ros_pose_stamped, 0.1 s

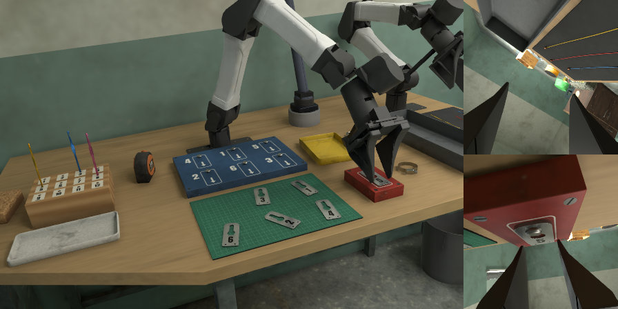R 462 -65 38, 71 0 -70, 0 100 -1, 40. L 285 298 126, 83 -1 -55, -23 90 -36, 75. Camera 1044 -531 431, -88 23 -41, 30 95 -9
right_pose: {position: {x: 0.4617, y: -0.0648, z: 0.0380}, orientation: {x: -0.003, y: 0.923, z: -0.003, w: 0.386}}
right_gripper: {position: 0.0395}
left_pose: {position: {x: 0.2852, y: 0.2982, z: 0.1262}, orientation: {x: -0.191, y: 0.860, z: -0.108, w: 0.460}}
left_gripper: {position: 0.0750}

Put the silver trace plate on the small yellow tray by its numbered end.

right_pose: {position: {x: 0.4657, y: -0.0639, z: 0.0354}, orientation: {x: -0.001, y: 0.922, z: 0.000, w: 0.387}}
right_gripper: {position: 0.0355}
